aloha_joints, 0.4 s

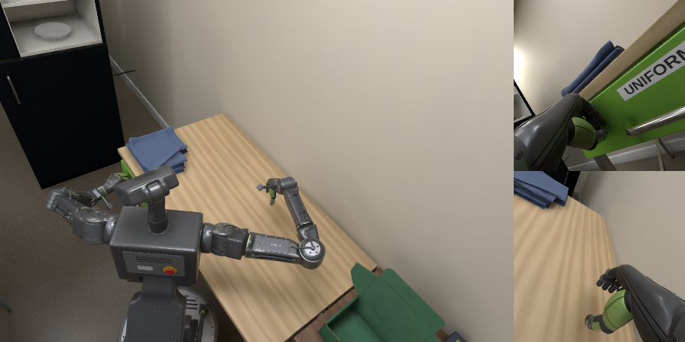R joints 66 103 -57 122 92 -59 12, 373 -418 990, 0 0 -100, 99 17 -1, 57, tips 15 10 125, 21 83 125, 4 83 125, -12 84 121, -27 86 109. L joints 60 50 -115 58 66 50 20, 584 306 729, 62 -42 -67, -55 38 -74, 4, tips 15 -37 124, 21 -56 125, 4 -56 125, -13 -57 122, -28 -59 110. Torso joints 365. Base. Camera -652 -202 2217, 69 -9 -72, 2 -99 14
[1.055, 0.866, -2.016, 1.019, 1.150, 0.881, 0.351, 0.04, 0.015, -0.037, 0.124, 0.021, -0.056, 0.125, 0.004, -0.056, 0.125, -0.013, -0.057, 0.122, -0.028, -0.059, 0.110, 1.150, 1.804, -0.996, 2.121, 1.609, -1.032, 0.211, 0.60, 0.015, 0.010, 0.125, 0.021, 0.083, 0.125, 0.004, 0.083, 0.125, -0.012, 0.084, 0.121, -0.027, 0.086, 0.109, 0.365, 0.000, 0.000, 0.000]

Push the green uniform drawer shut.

[1.055, 0.848, -2.007, 1.012, 1.153, 0.870, 0.348, 0.07, 0.015, -0.038, 0.124, 0.022, -0.062, 0.127, 0.004, -0.056, 0.125, -0.013, -0.057, 0.122, -0.028, -0.059, 0.110, 1.150, 1.804, -0.996, 2.120, 1.609, -1.032, 0.210, 0.60, 0.015, 0.010, 0.124, 0.021, 0.083, 0.125, 0.004, 0.083, 0.125, -0.012, 0.084, 0.121, -0.027, 0.086, 0.109, 0.365, 0.000, 0.000, 0.000]
